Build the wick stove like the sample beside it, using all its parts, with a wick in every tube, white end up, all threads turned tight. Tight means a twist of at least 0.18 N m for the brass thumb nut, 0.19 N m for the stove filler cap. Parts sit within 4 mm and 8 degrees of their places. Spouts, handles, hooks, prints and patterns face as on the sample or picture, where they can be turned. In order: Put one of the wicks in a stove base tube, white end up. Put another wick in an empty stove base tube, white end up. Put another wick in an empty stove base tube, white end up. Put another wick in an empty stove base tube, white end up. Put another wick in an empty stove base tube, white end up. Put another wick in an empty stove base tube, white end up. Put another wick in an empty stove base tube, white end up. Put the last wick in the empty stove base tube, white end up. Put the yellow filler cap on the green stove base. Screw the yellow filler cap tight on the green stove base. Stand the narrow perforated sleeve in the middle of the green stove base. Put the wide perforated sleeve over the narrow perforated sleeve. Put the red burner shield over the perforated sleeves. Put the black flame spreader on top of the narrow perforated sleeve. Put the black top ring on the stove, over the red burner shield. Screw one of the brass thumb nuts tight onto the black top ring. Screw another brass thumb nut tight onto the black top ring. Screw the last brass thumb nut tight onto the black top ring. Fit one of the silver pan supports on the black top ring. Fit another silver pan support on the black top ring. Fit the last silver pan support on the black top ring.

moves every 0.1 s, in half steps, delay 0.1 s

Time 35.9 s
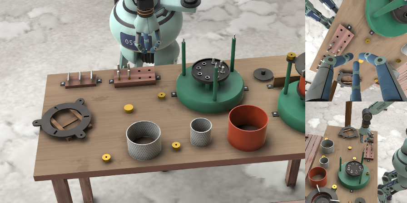C541 R477773637501600500518500402016t500483646i514508646m486508647e468653702

R424556538500506500500
R436574532500506500500
R452586524500506503500
R469590514500506503500
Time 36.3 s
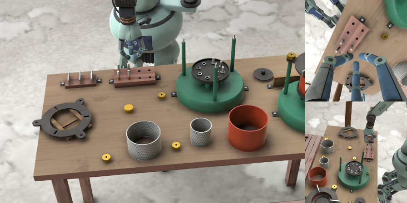C541 R461787645501600500513500401016t500483646i514508646m486508647e464654699

R484586508500506500500
R494568505500504500500
R498548503
R500526500
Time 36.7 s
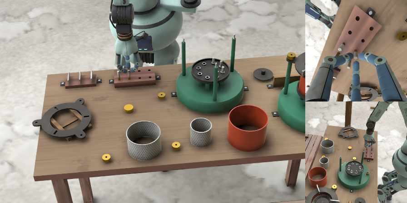C541 R458804647500600500509500400016t500483646i514508646m486508647e461662685

hold
hold
hold
Rt500504500i496498500m504498500
hold
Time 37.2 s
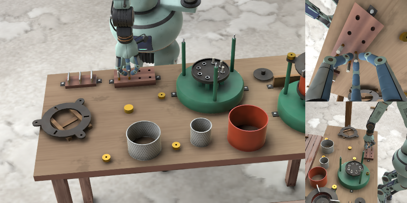C541 R458806647500600500509500400016t500484646i514508646m486508647e461664682

Rt500504500i496498500m504498500
Rt500504500i496498500m505497500
Rt500504500i496497500
Rt500502499i497498498m504498498
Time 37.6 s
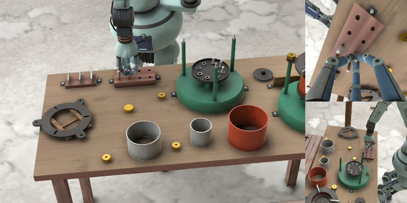C541 R458806647500600500509500400007t500488647i510506647m490506647e461664682

Rt500508496i489494493m511494493
Rt500513492i482490487m518490487
R500488500t500515491i480489486m519489486
R500468500i481489487
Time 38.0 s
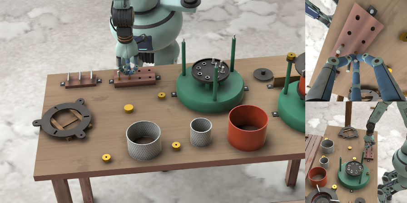C541 R458806647500600500509500400004t500489646i508505646m492505646e461664682

R503448500
R508432496500502500500
R522424487
R544422475500502500500
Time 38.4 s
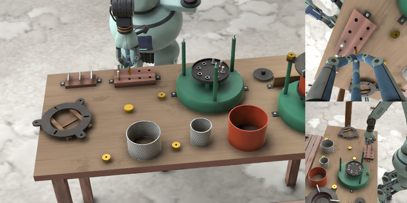C541 R459793646500600500509500400003t500490646i508505646m492505646e462658691

R562430464
R574440455500502500500
R581450453
R585458457501502498500
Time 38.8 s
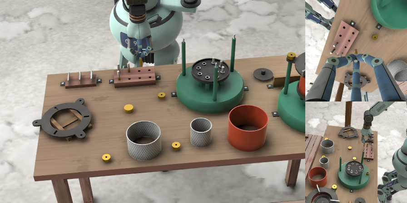C541 R473778638499600500507500400003t500490646i508505646m492505646e467654699

R591460463501502498500
R593460473500502500500
R595460487
R596460499498502499500
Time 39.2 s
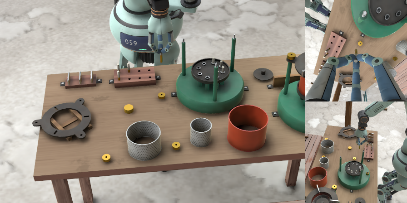C541 R494769630499600500506500400003t500490646i508505646m492505646e472655697

R596460512
R596462522500502497500
R594476528501502498500
R596496532501502498500
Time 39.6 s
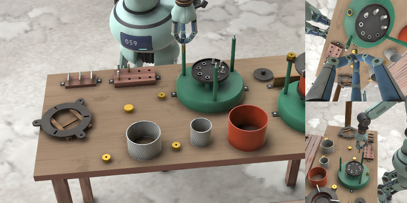C541 R515761634499600500504500400003t500490646i508505646m492505646e477654699

R583530530501502498500
R562566521
R534582511500502497500
R514576505
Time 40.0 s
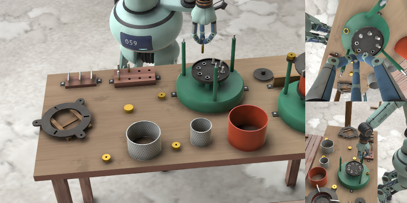C541 R531770639499600500503500400003t500490646i508505646m492505646e485657696

R503552502
R499522502500500500500
R499504502
R500500500
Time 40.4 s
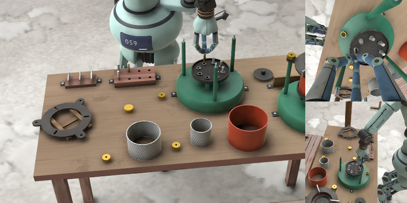C541 R532779640500600500502500400003t500490646i508505646m492505646e489660691

hold
R498502499t500519488i476485481m524485481
R498504499t500520487i474485479m525485479
R498508499
R501510498t500520487
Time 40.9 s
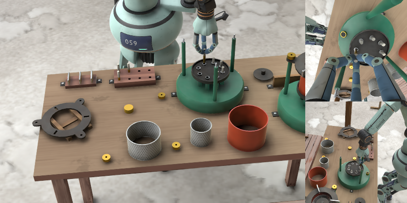C541 R532780640500600500502500400003t500490645i508505646m492505646e490660691

R501518498
R500528500
R500536500
R500540500
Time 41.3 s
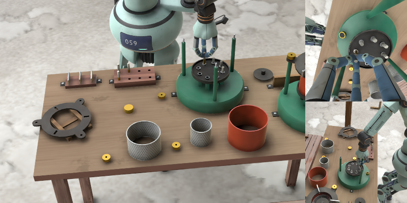C541 R532784639500600500502500400003t500490645i508505646m493505646e491662689

R500536500
R500528500
R500516500
hold
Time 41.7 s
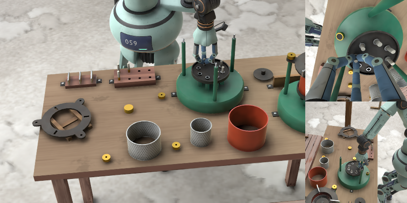C541 R532791639500600500502500400002t500490645i508505646m493505646e493665685

hold
Rt500511494i486491491m514491491
R500504500t500500501i499500500m501500500
R500502500t500498500i502501500m498501500
R502498501t500496500i503502500m497502500
R502478501
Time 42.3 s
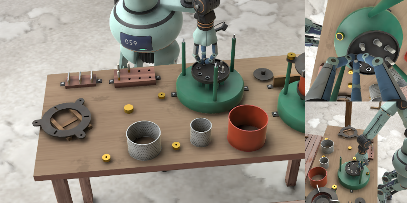C541 R532791639500600500502500400006t500488646i509506646m491506646e493665685

R499454502
R496426502t500500499i502501500m498501500
R492406501t500499500i502501500m497501500
R485398504t500499501i502501501
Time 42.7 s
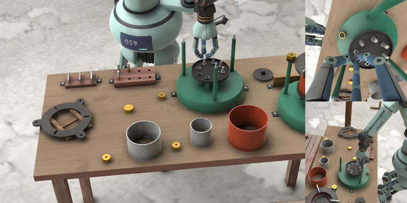C541 R532781640500600500502500400011t500485646i512507646m489507646e490661690

R472400507
R450412513t500499501
R428436519i501500500m499501501
R410476523
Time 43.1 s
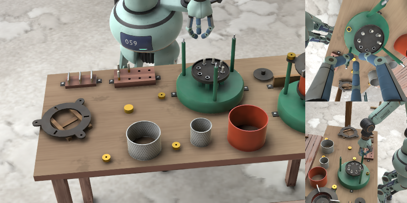C541 R525760641500600500503500400015t500484647i514508647m486508646e480654702

R405512523
R402534524
R404546525
R404550525
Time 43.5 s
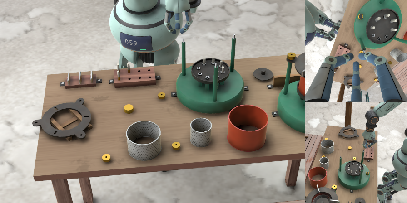C541 R505760646501600500503500400017t500484647i514508647m485508647e471650712

R405550523
R408550523
R408550523
R409556521
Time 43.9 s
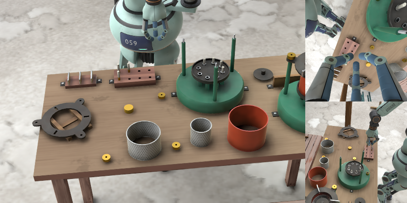C541 R484771652500600500502500400017t500484647i514508647m485509647e467650715

R413562519
R421572518
R434580515
R450590513
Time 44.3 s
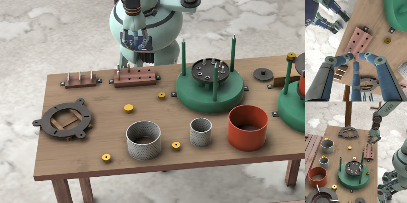C541 R465784656500600500502500400017t500484647i514508647m485509647e465651708

R470588507500500500500
R485574504
R494552501
R500528500
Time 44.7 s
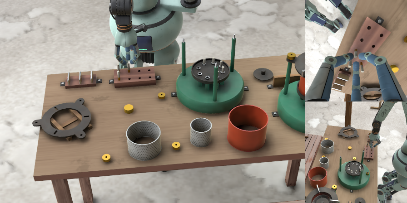C541 R457803658500600500502500400017t500484647i514508647m485509647e461659690

hold
hold
hold
Rt500505500i495498500m505497500
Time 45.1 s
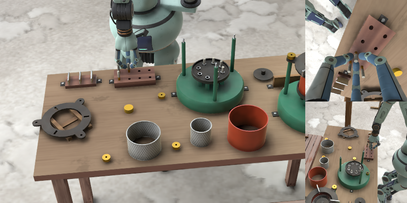C541 R457806658500600500502500400017t500484647i514508647m485509647e460661687

hold
Rt500505500i495497500m505497500
Rt500505500i495497500m505497500
Rt500502499i499499499m502499499
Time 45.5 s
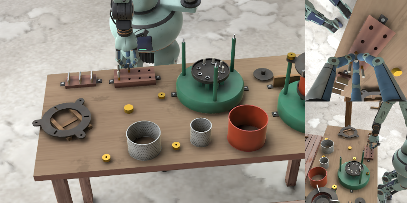C541 R457806658500600500502500400007t500489647i510506647m490506647e460661687

Rt500506496i492495494m509495494
Rt500512493i484491489m516491489
Rt500516491i480489486m520488485
R500488500
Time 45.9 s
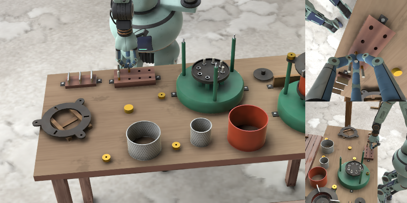C541 R457806658500600500502500400004t500490646i509505646m491505646e460661687

R500468500
R501448498500502500500m519489487
R504434498500504500500
R511426488502506501500
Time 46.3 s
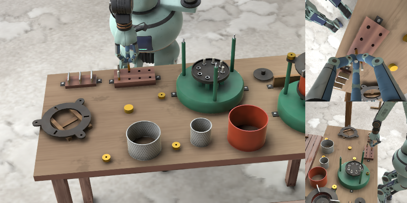C541 R457798658500600500501500400003t500491646i509505646m491505646e462657694

R524418475502508501500
R539422462500510500500
R553434447500510500500
R563448437500510500500
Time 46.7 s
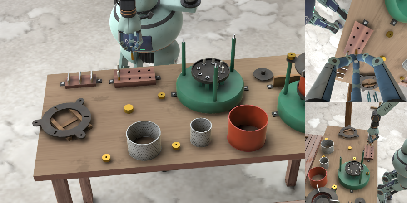C541 R464780652499600500495500400003t500491646i509505646m492505646e465651708

R566464432500510500500
R575470434500510497500
R581474443500510497500
R587474455498510499500
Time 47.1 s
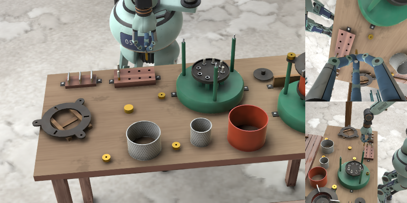C541 R479772637500600500487500401003t500491646i509505646m492505646e468652704

R592474467500510500500
R597472481500510500500
R599474492498510499500
R599482502500510497500
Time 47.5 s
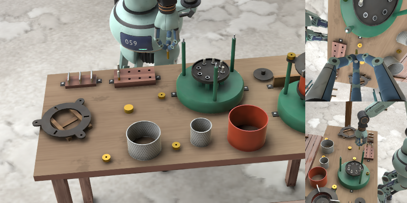C541 R500766631499600500480500402003t500491646i509505646m492505646e474654699

R600490507500510497500
R594514508498510499500
R578546506500510500500
R552564504501508498500
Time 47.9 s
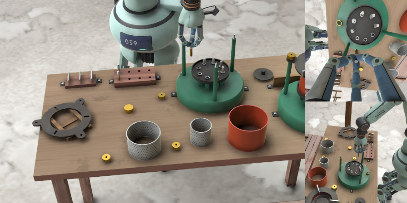C541 R521767633499600500472499404003t500491646i509505646m492505646e481657696

R524566501500506497500
R506550502
hold
R499504502
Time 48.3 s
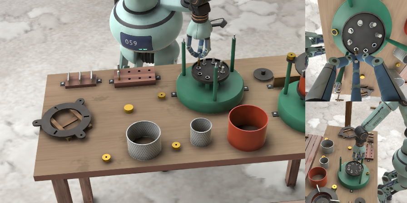C541 R526779633500600500468500405003t500491646i509505646m492505646e488661689

hold
hold
R500508500t500520487i475487481m525485480
R500520500t500521486i473486479m526484479
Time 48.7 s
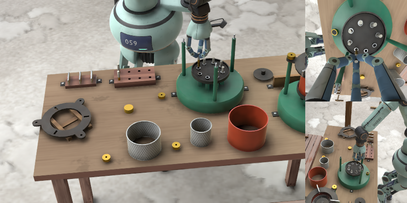C541 R526779633500600500468500405003t500491646i508505646m492505646e487661689

R500530500
R501534498m527484478
R501536498
R500538500
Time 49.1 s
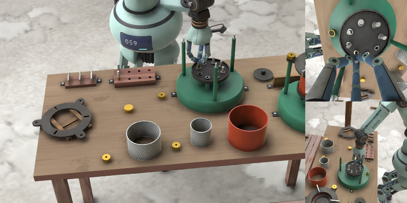C541 R526786633500600500468500405003t500491645i508505646m491505646e489663686

R500532500
R500522500
R500512500
hold
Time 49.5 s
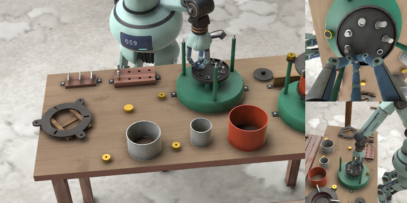C541 R526791633500600500468500405002t500492645i508505645m491505646e491666683

hold
Rt500511494i486492491m515491491
R500504500t500500501i499500500m501500500
R500502500t500498500i502501500m498501500
R500498500t500496500i503502500m497502500
R500480500t500497499
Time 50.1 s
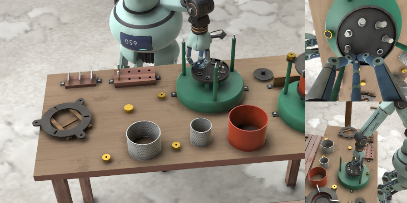C541 R526791633500600500468500405007t500489646i510506646m489506647e491666683

R500454500i502501500
R497428500t500498500i502501500m498501500
R494408501500502500500t500498501
R485400504t500498501i502501501m498501500
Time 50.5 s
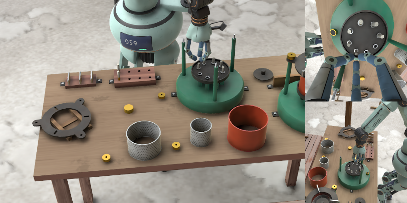C541 R526779633500600500468500405013t500486645i512508646m487508646e488662687

R472402504t500498501
R450416507
R429440511
R412482517
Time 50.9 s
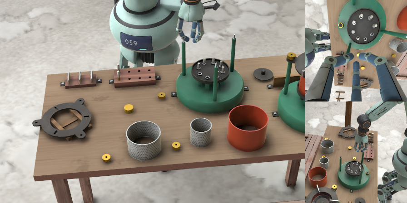C541 R518759634500600499468500405016t500484647i514508647m486508646e479655699

R402520517
R404544515
R409552514
R409556514
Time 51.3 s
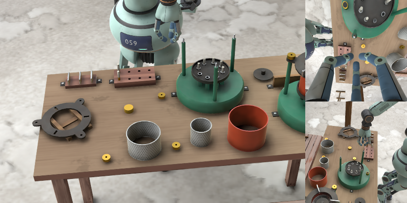C541 R497764638501600500468500405016t500484647i514508647m486509646e472652705

R409556514
R409556514
R409556514
R411556515
